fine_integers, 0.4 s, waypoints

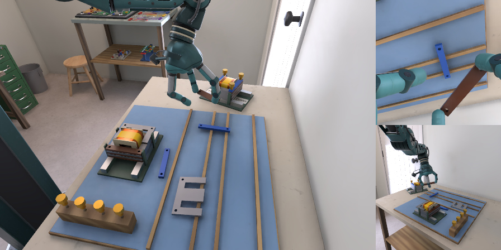R 548 206 128, 27 0 -96, 67 72 19, 75, tips 0 -25 147, 49 28 152, -48 28 152. Base. Camera 665 -288 455, -21 74 -64, 97 25 -3
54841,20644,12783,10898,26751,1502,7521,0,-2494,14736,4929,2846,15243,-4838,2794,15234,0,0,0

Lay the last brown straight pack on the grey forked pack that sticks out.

53369,22035,12341,20430,23437,3750,5984,0,-2450,14687,1642,953,14439,-1557,904,14428,0,0,0
